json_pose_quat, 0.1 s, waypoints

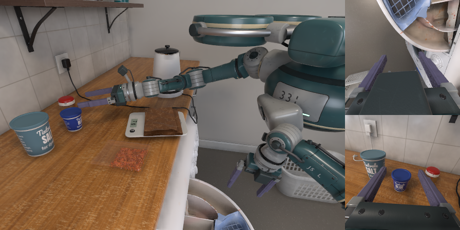R 555 -481 1039, 87 -46 -15, -47 -88 0, 79. L 240 -12 845, -2 -24 -97, 66 -73 17, 80. Camera 659 188 1322, -50 -71 -49, -82 57 2
{"right": {"position": [0.555, -0.481, 1.039], "rotation": [0.157, 0.736, -0.183, 0.633], "gripper": 0.079}, "left": {"position": [0.240, -0.012, 0.845], "rotation": [0.112, 0.930, 0.347, -0.052], "gripper": 0.080}}

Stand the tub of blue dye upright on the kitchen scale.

{"right": {"position": [0.568, -0.487, 1.019], "rotation": [0.155, 0.737, -0.185, 0.632]}}
